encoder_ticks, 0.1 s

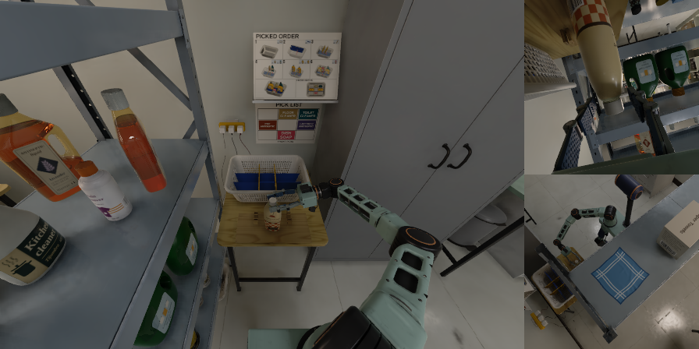R joints 55 105 79 72 -20 74 -101, 556 88 910, -10 97 -22, -99 -10 1, 65. Torso joints 391. Base. Head 0 40. Camera 5 135 1536, 76 0 -65, 0 -100 0
2674,3241,2946,2863,1821,2891,894,65,391,0,0,2048,2048,2505

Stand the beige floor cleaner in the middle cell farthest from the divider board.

2766,3224,2923,3013,1805,2727,939,65,391,0,0,2048,2049,2505
